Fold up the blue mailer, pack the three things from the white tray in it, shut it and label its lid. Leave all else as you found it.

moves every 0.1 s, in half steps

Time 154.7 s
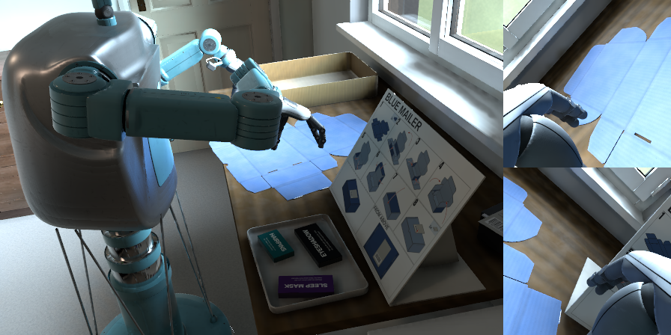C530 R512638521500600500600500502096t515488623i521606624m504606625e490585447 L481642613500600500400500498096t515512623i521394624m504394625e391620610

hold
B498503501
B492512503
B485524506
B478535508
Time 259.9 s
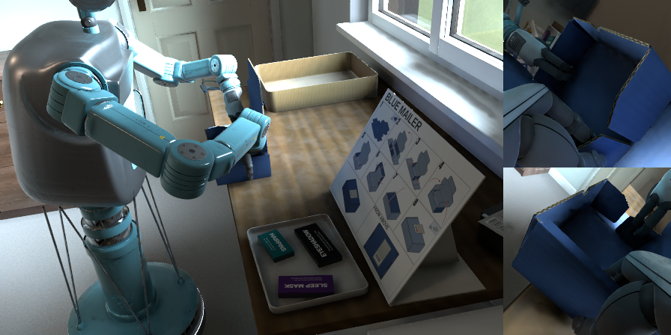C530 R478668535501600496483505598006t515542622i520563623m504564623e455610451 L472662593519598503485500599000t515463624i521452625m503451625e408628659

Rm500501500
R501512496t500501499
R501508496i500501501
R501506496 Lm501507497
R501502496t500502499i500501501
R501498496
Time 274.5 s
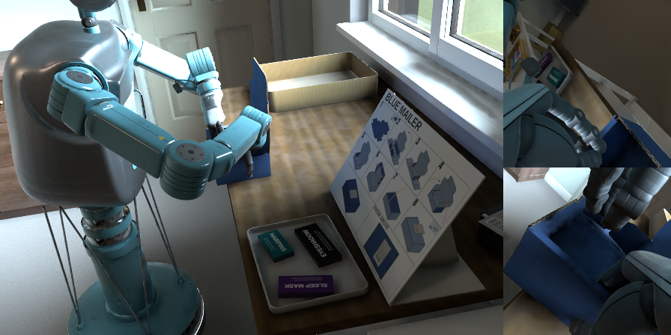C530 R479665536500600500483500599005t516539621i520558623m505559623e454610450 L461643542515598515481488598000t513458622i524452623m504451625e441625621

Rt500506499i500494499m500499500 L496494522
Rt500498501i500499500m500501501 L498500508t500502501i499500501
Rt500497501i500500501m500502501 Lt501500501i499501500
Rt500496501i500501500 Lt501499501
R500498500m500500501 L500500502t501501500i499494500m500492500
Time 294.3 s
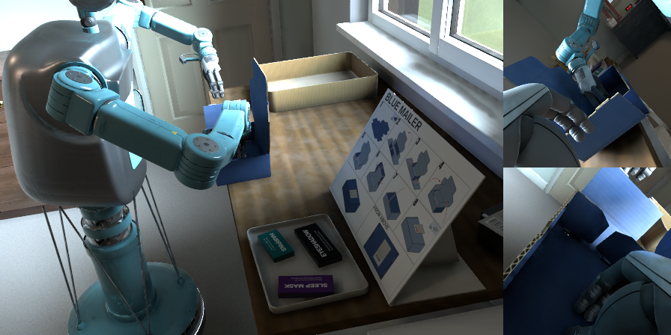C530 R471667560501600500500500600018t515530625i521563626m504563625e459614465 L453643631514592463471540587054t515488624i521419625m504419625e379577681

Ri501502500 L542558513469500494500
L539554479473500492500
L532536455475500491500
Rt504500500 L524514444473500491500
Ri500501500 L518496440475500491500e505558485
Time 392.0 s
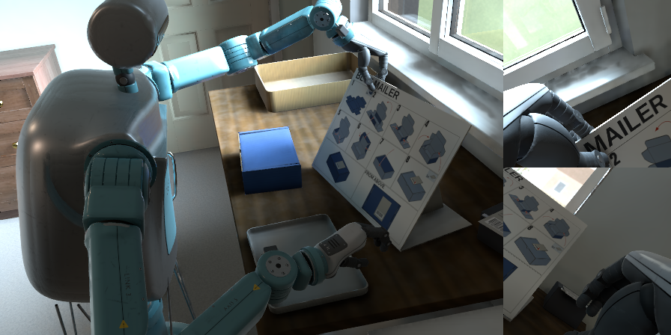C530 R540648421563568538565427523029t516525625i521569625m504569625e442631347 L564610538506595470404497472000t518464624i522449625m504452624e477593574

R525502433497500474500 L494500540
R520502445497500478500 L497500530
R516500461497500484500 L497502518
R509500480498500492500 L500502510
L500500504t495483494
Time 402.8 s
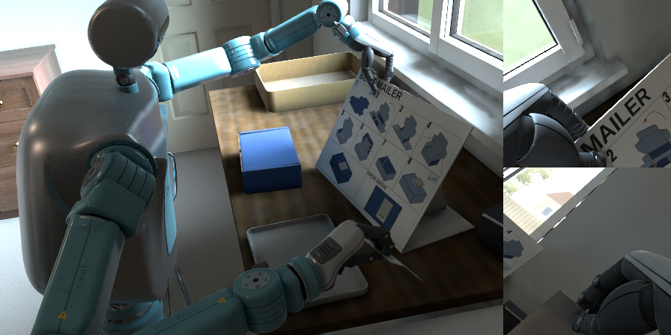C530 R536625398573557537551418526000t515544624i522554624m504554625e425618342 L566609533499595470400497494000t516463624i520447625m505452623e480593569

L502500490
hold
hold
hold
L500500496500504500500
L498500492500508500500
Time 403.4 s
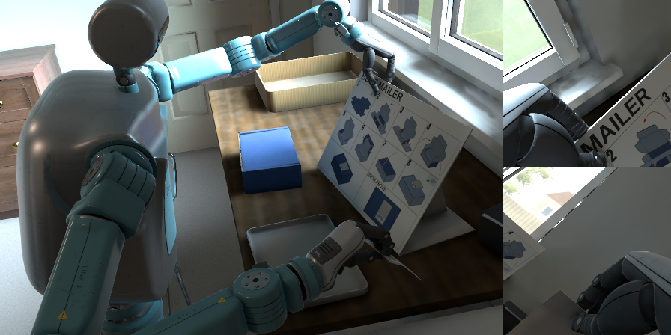C530 R536625398573557537551418526000t515544624i522554624m504554625e425618342 L566609532499595470400497496000t516463624i520447625m505452623e480593568

L497500486502510498500
L497500482502510498500
L497500474500510498500
L499502468500508500500
L502502462
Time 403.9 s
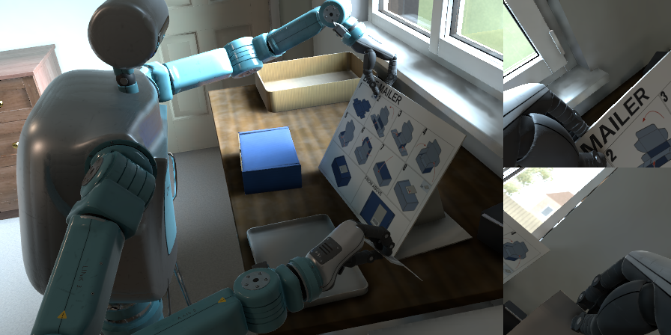C530 R536625398573557537551418526000t515544624i522554624m504554625e425618342 L566609526496595470400497505000t516463624i520447625m505452623e481593566

L504500458
L504500458i500514494e509492482
L504500460
L503500466
L503500474i499512495
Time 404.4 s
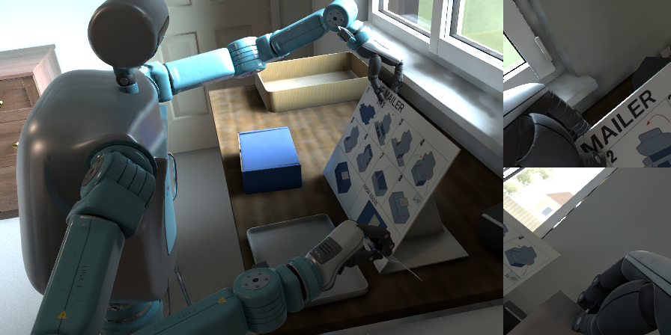C530 R536625398573557537551418526000t515544624i522554624m504554625e425618342 L566609516495595470400497505000t516463624i522447625m505452623e484591560

hold
L500500496
hold
hold
L500500492500498498500
Ri498489495m501492495 L503502484500494498500
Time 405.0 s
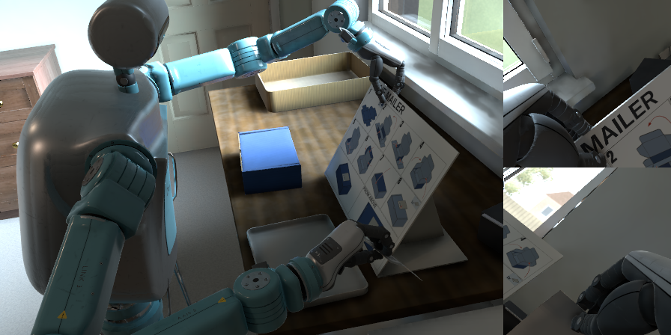C530 R536625398573557537551418526000t515544624i522554624m504554625e425618342 L567609514496595470400497504000t515463624i522447625m505451624e484591559

L503502474500488498500
L503502470500484498500
L503502466500484498500
L505502466500488498500
L505502464500492498500t497487495m500507496
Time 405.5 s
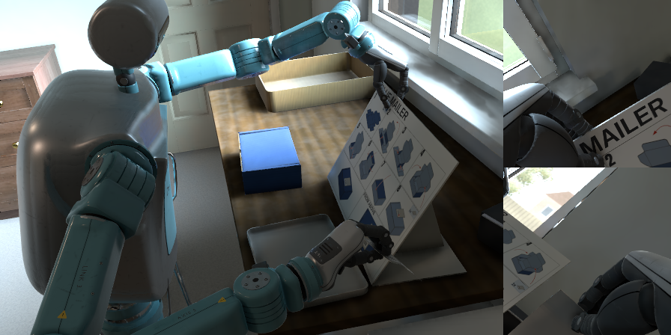C530 R536625398573557537551418526000t515544624i520554624m505554624e425618342 L568609506500595470400497492000t513462624i522447625m505450624e486591555

L505502466500494498500
L505502466500494498500
L505502468500494498500t500486495i498511496
L505502472
L503502478500498498500
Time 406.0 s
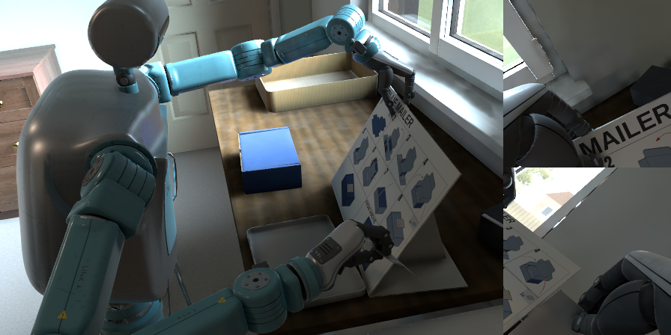C530 R536625398573557537551418526000t515544624i520554624m505554624e425618342 L569610498501596470401497487000t512463623i522448625m504450624e488589548

hold
Lt502486495
hold
hold
L500502500500496498500t503486495
L500502500500492498500
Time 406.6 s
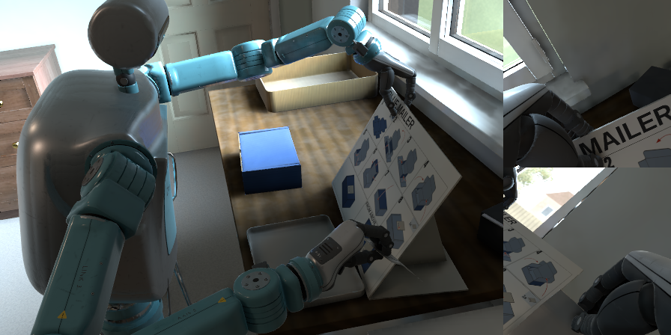C530 R536625398573557537551418526000t515544624i520554624m505554624e425618342 L569610496502596470401497485000t512463623i522448625m504450624e488589547

L500500502500486498500
L500500502500482498500t504486495m501508495
L500500504500482498500
L500500504500482498500
L498500504500482498500t506485496e498494504
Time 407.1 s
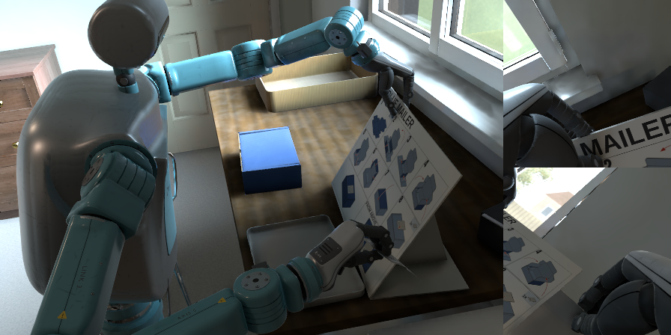C530 R536625398573557537551418526000t515544624i520554624m505554624e425618342 L569610497506596471404497471000t511463623i522449625m504449625e488589546

L498500504500482498500
Rt502514494 L500502504500484498500
L500502502500488498500
L500502502t508484495
hold
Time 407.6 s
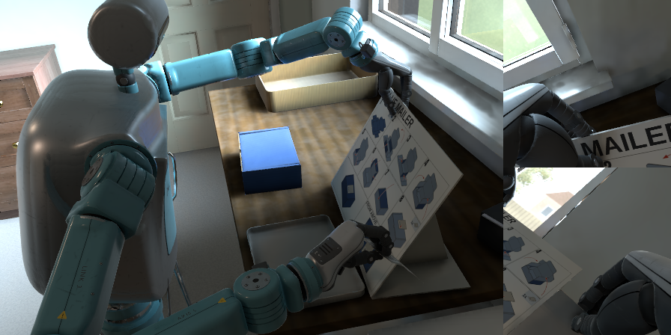C530 R536625398573557537551418526000t515544623i520554624m505554624e425618342 L569609498509596472408497462000t511464624i522449625m504448625e488587546

hold
Lt504492498i499505498m501505497
Lt499500500i500501500m500501500
Lt500501500i500499500m500499500
Lt500502500i500499500m500499500
Lt501502500i500499499m500498499
Lt501502500i500498499m500497499
Lt503509500i500487500m500489500
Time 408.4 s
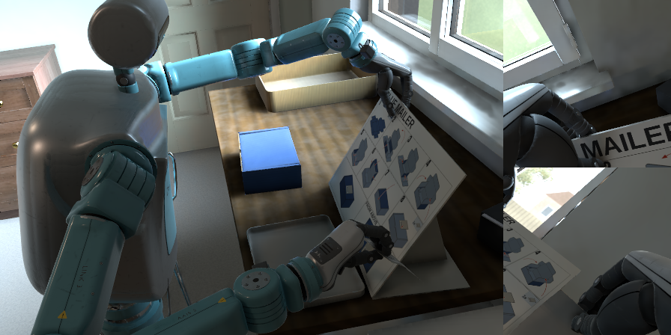C530 R536625398573557537551418526000t515544623i520554624m505554624e425618342 L569610498510596472408498461007t511467624i522446625m504445625e488588546

Lt503510500i500485500m500486500
Lt503506500i499489500
Lm500495500
hold
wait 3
L500498500
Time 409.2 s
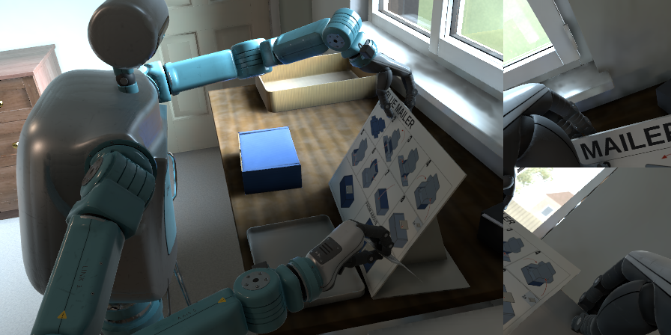C530 R536625398573557537551418526000t515544623i520554624m505554624e425618342 L569610498510596472408498461029t515475624i521432625m504431625e488588546

L504494500
L508488500
L510482500
L510478500
L512476498
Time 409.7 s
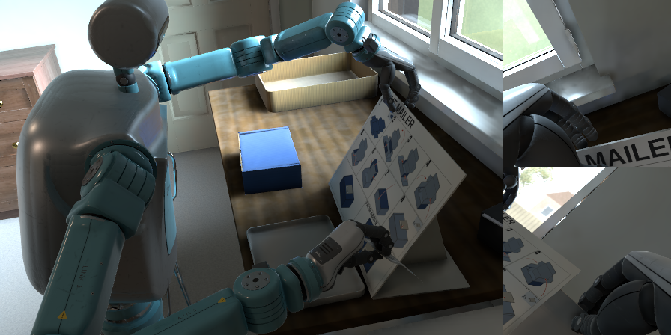C530 R536625398573557537551418526000t515544623i520554624m505554624e425618342 L571606498510596472408498461029t515475624i521432625m504431625e488585543

L510472498
L504464498
L498460500
L494464500
L496476500
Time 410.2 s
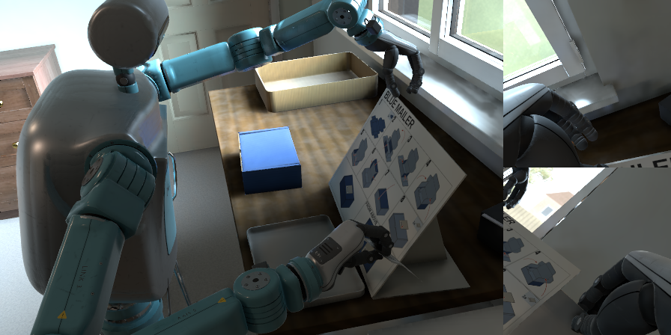C530 R536625398573557537551418526000t515544623i520554624m505554624e425618342 L571597498510596472408498461029t515475624i521432625m504431625e488580539

L498490500
hold
hold
hold
B499503500
B495509499
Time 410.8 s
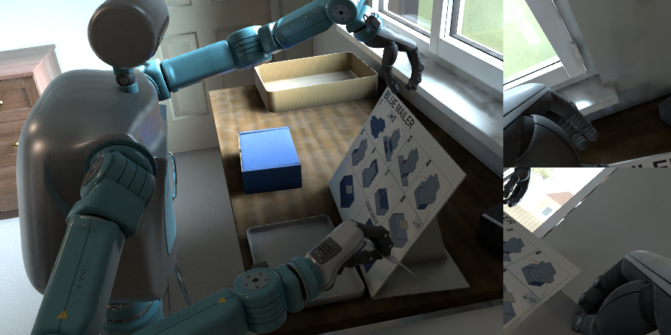C530 R536626399573557537551418526000t515544623i520554624m505554624e425618342 L571596498510596472408498461029t515475624i521432625m504431625e487579539

B490518497
B485528495
L498498502 B480537494
B476545493
Rt503514495i500488495m499493497 B474551492
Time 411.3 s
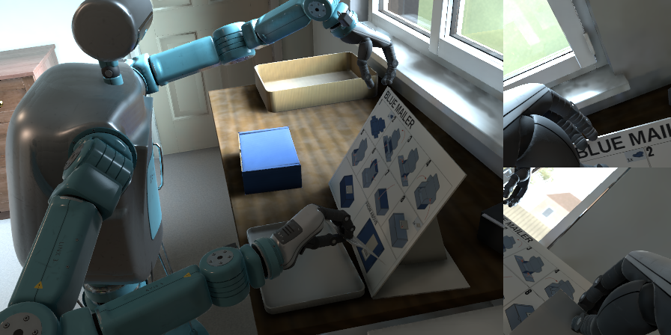C530 R521625413574557535552418525000t515544623i520554624m505554624e411618356 L558596511509596472407498463029t515475624i521432625m504431625e477579552

B472555491
B470557490
B469558490
B469558491
B471555491
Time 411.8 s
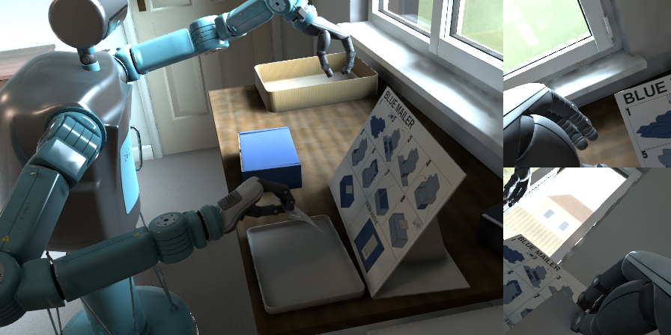C530 R498625437575557533552418523000t516543624i522553624m503553625e386618384 L538596535508596472406498467029t515475624i521432625m504431625e459579578

B473551492
B476546493
B479539494
B484531495
B489522496
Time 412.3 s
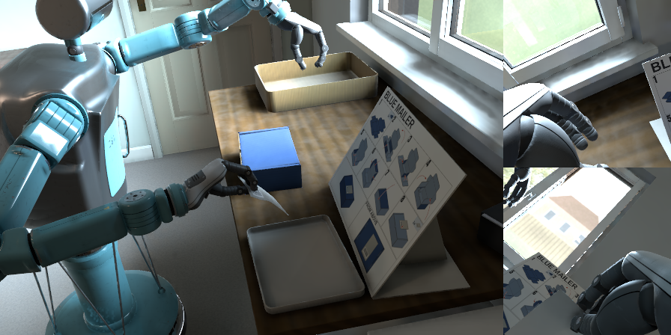C530 R482625455576557531553418522000t516543624i522553624m503553624e368618406 L525595551508596471405498469029t515475624i521432625m504431625e446579598

B493512498
hold
Rt501514494i498489495m501494496
hold
hold
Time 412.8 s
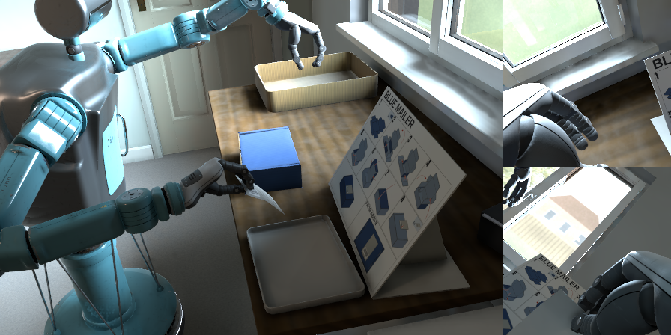C530 R481626456576557531553418522000t515543624i521554624m503553624e365618409 L524596552507596471405498469029t515475624i521432625m504431625e444579600

hold
hold
hold
E504504
E515518
E527532
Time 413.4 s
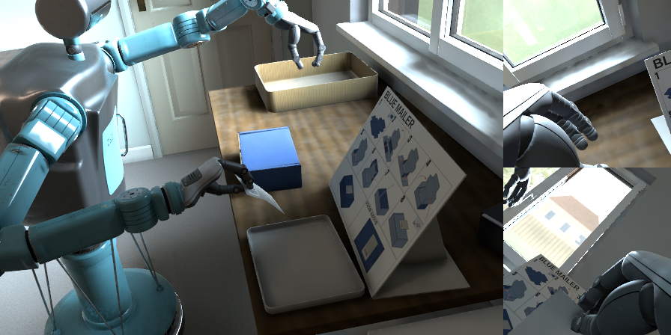C530 R481625456576557531553418522000t515543624i520554624m503553624e365618409 L524596552507596471405498469029t515475624i521432625m504431625e444579600

E529534
hold
hold
hold
hold
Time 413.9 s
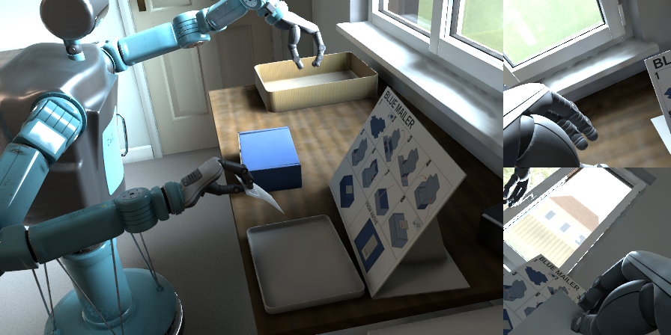C530 R481625456576557531553418522000t515543624i520554624m503553624e365618409 L524596552507596471405498469029t515475624i521432625m504431625e444579600

Rt500514495i500488495m501494498
hold
hold
R521500510500502500500 L491508513500510496500t501496500i500503500m500504500
R544502521500504500500 L480518527501520492500
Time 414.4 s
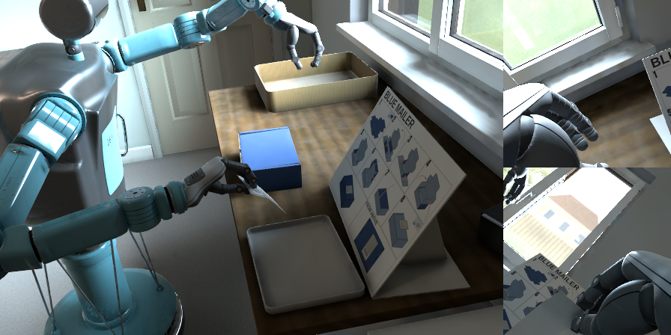C530 R484625457576557530553418521000t515543624i522553624m504554625e367618409 L523597554508596471404500474025t515473624i521433625m504433625e444580603

R554502530500504500500 L475524534501524492500i500503500m500504500
R552502528500504500500e571484491 L473522532501526492500t500497500i500503500m500504500
R550502526500504500500 L474518530501526492500i500503500m500504500
R550502526500504500500 L473522532503524492500t500497500i500504500m500504500
R541500535500506500500 L473524536503526490500t500497500i500504500m500504500
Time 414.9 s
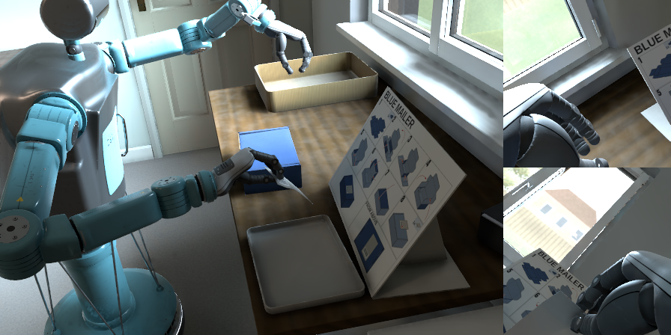C530 R498626465577557527554418519000t515543624i522553624m504554625e386614407 L516603562509595471400509496015t515469624i521438625m504440625e442590622

R531502546500506500500e555516512 L471524538501528490500i500504500m500504500
R524502556500506500500e550544524 L469526540501530490500t500497500i500504500m500504500
R518502576500508500500e553568536 L464530545501536488500t500497500i500504500m500505500
R508502601498508500500 L456536555503544486500t500497500i500504500m500505500
R499502620498510500500 L453544559503548484500t500497500i500504500m500505500
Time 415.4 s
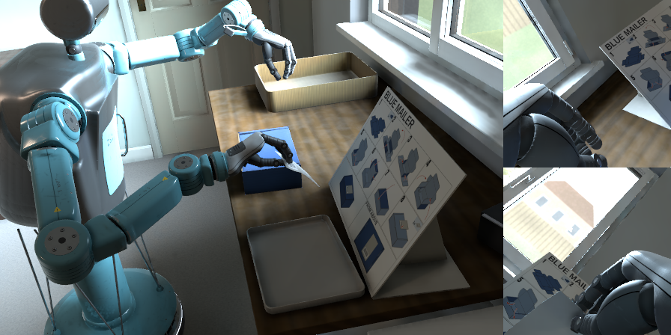C530 R502627485579557521555418515000t515543624i522553624m504554625e401627414 L506611575511595470407520530004t516465624i521444625m504447625e433601641

R494500624500510500500 L456548551501550482500t499497500i500504500
R489500619500510500500 L461552539501550482500t499497500i500504500
R481502617500510500500m501493496e560572609 L466554529503550482500t500497500i500504500
R475502616500510500500e551562616 L470556524503550482500t500496500
R473502616500510500500e542554626 L470556522503550482500
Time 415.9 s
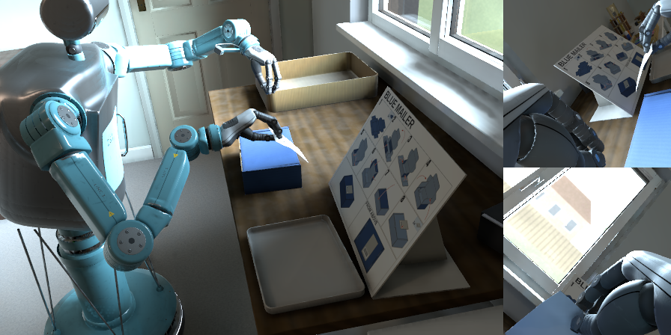C530 R498627516581557513557418510000t515543624i522553624m505554625e418647442 L496625584512593466434533567000t515461624i521449626m504449625e420612653

R471502616500510500500e532546631 L470556522503550482500t500496500
R471502618500510500500e524536634 L470556522503552482500t500497499i500503499m500502500
R474502602500510500500e517520616 L472548520503546484500t501491497i499508497m501504499
R480502579500508500500e518504582 L479538514503534488500t501497499i500504499m500501500
R488500547e513496545 L487522507503520492500
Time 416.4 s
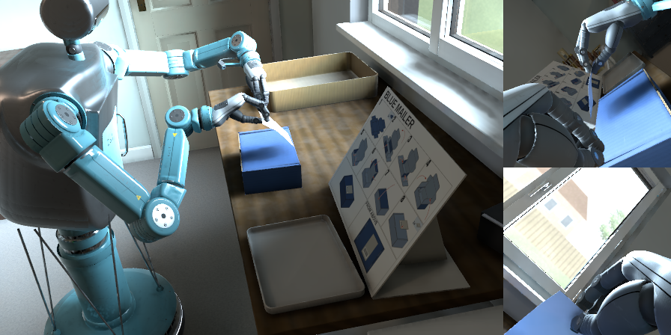C530 R491627542582557506557418505000t515543624i522553624m505554625e425655472 L489637589512593464469538587000t515459624i521449626m504451625e416620654

L496510502
R500500504
L500500500
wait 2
R500500498
hold
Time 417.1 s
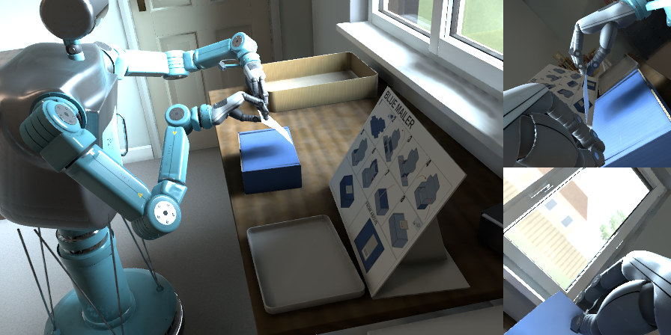C530 R491627543582557506557418505000t515543624i522553624m505554625e425654475 L489638589512593464471538588000t515459624i522450626m504450625e416620654

hold
hold
L500500500500502500500
hold
L500500500500500500500
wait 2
Rt501514494 Lt500497499i499502499
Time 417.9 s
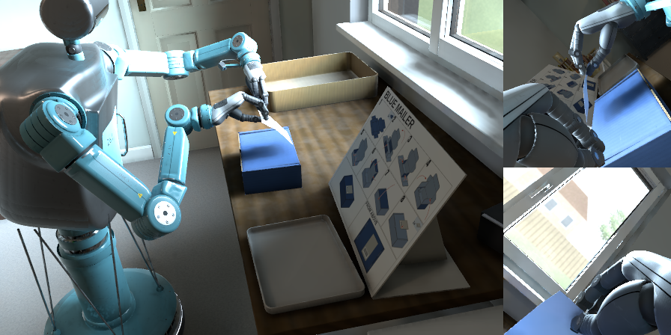C530 R491628543582557506557418505000t515543624i522553624m505554625e425654474 L489638589512593464471538588000t515459624i522450626m504450625e416620654

hold
hold
hold
hold
Li501500500
hold
Lt501497499i501499500
Li500499500
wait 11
Li500498500
hold
hold
Li501498500
Lt500497498
hold
hold
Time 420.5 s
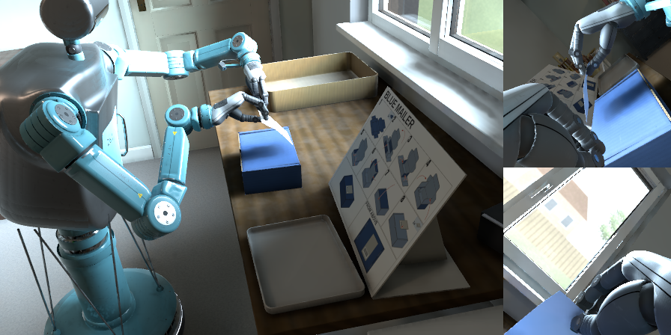C530 R491628543582557506557418505000t515543624i522553624m505554625e425654474 L489638589512593464471538588000t514461624i522452625m504450625e416620654

R500512500 L508500481502502500500i500498500
R498524500 L513500459504502500500
R494534498 L521500435508504503500
R486534497 L526502420510504503500
R480532498 L531500410510506503500e559482440
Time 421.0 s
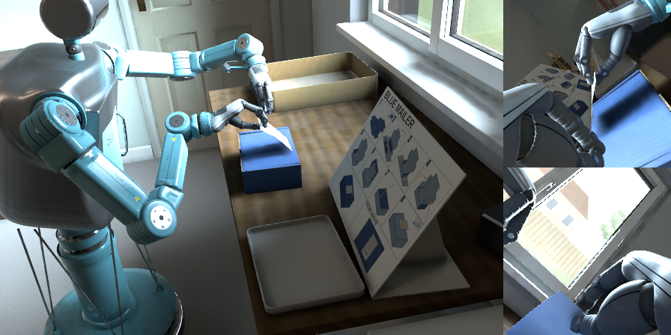C530 R490633543582557506557418505000t515543624i522553624m505554625e422657473 L492638579510594468473534590000t514461623i521452625m504450625e424620645

R476530498500500502500 L531500408510506503500
R476530498500500506500 L527504410508504501500
R478530498499500510500e487506493 L523510412506504500500
R482532499499500514500 L517522415504502500500
R486532499499500518500 L512530419
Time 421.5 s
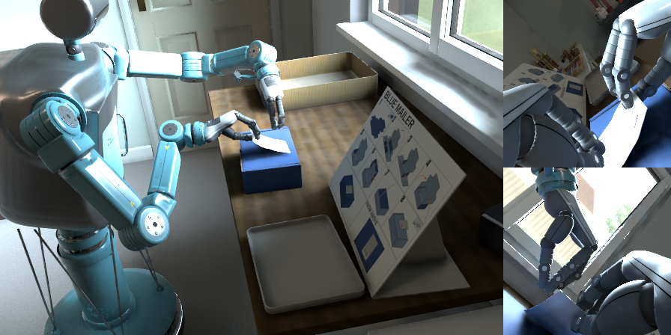C530 R484642542578563506562422505000t515543624i522553624m505554625e417659471 L500640553506597475476526594000t514461623i521452625m504450625e437616627

R490526499499500518500 L505530432
R494518500499500516500 L504522452
Rt502514494i498488494 L502518476500500500500
R498502500 L501518492
L500522500
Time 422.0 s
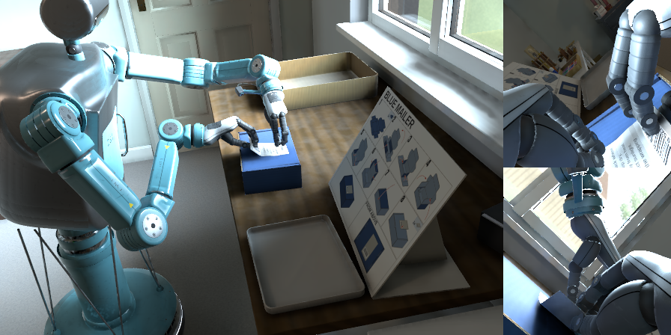C530 R482646542571570506570429506000t515543624i522553624m505553624e416660472 L501647542506597475476526594000t514461623i521452625m504450625e439619619

L500524500
L500522500t501496499i500499500
R500500500 L500516500
L500516500t501491497i500503498m501503498
L500516500t502484494i499507496m501505497
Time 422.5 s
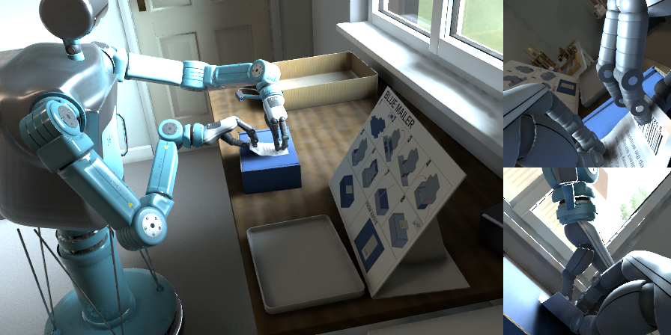C530 R482646542571570506570429506000t515542624i522552624m505553624e416660472 L501650542507596475476526593000t514459623i522452625m504451625e438621619

Lt502483493i499508495m501506497
hold
Rt501511496i499492496m500495497 Lm500505497
R502498500t500504499i499497499m500498499
R504498500t500499500i500501500m500501500 Li498509496
